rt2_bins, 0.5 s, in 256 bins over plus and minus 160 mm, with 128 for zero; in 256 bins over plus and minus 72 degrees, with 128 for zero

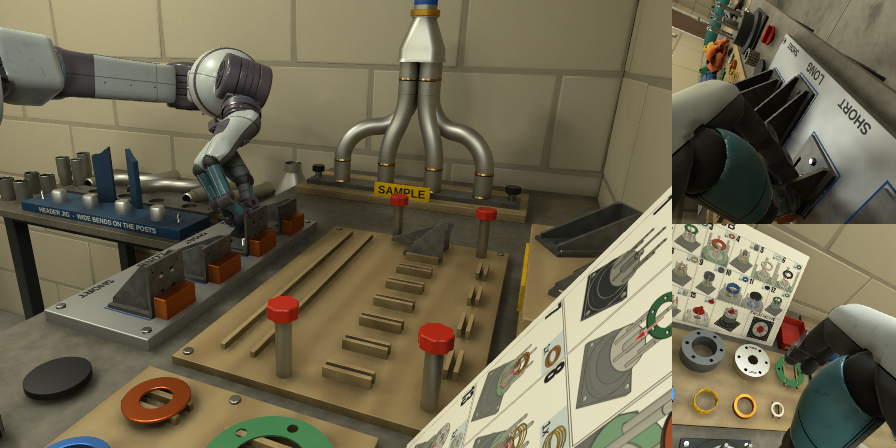R 774 -60 322, 0 0 -100, 100 -1 0, 119, tips 21 -14 152, 30 130 154, 6 130 155. L 554 455 48, 48 11 -87, -30 95 -5, 0, tips 21 -47 153, 29 -68 155, 5 -67 155. Base. Camera 1164 32 295, -66 68 -33, 71 70 2

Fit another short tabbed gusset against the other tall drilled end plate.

0 128 128 128 128 128 128 0 128 128 128 128 128 128 128 128 128 128 128 128 128 128 128 228 128 134 128 128 121 128 128 121 128 128 128 128
